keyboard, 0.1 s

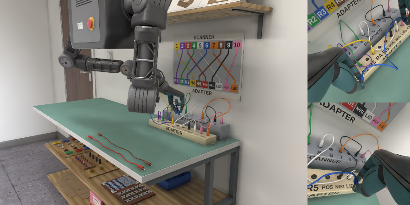R 123 300 1260, 16 99 2, 98 -16 10, 0, tips 15 37 124, 16 59 125, 7 44 66, -10 42 58. L -46 298 1420, -5 99 -12, -93 -9 -36, 0, tips 15 -37 125, 16 -58 126, 6 -44 66, -10 -42 58. Base. Camera 444, 0 20 98, 100 0 0

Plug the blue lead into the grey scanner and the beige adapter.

R> d14 r3 w16 i4 e2 j1 thumb 0 1 -1 index 0 -1 -1 ring 0 1 -2 L> d21 r4 w4 k4 e1 l2 thumb 0 -1 0 index 0 1 0
